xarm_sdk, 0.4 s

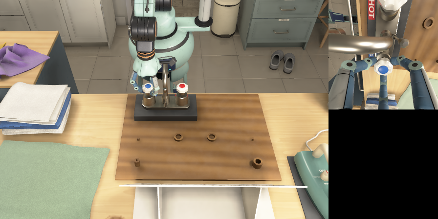R 408 -28 986, -2 -1 -100, 91 -41 -1, 36, tips 0 -25 145, 22 13 145, -23 14 145. Base. Camera 1221 68 1738, -68 -3 -73, -2 100 -3
arm.set_servo_cartesian([407.8, -27.9, 986.5, -179.5, 1.0, 65.8])
arm.set_gripper_position(216)
arm.move_thumb(0.0, -25.5, 145.1)
arm.move_index(22.1, 13.4, 145.1)
arm.move_middle(-23.0, 14.0, 145.0)
base.move(0.0, 0.0, 0.0)

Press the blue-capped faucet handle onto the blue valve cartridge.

arm.set_servo_cartesian([407.8, -28.0, 989.1, -179.3, 1.1, 65.8])
arm.set_gripper_position(129)
arm.move_thumb(0.0, -9.6, 138.1)
arm.move_index(2.2, 1.9, 134.8)
arm.move_middle(-3.0, 2.5, 134.6)
